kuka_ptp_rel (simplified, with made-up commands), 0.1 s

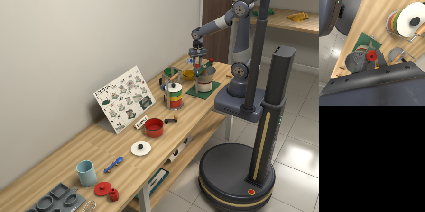R joints -1 11 110 1 59 -139, 373 10 268, 0 1 -100, 65 76 1, 29. Torso joints 571. Base. Camera -469 1530 1182, 50 -64 -59, -81 -58 -5

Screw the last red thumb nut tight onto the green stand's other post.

PTP_REL {A1 1.25, A2 0.86, A3 0.05, A4 0.27, A5 -0.84, A6 -5.25}
GRIP(0.5)
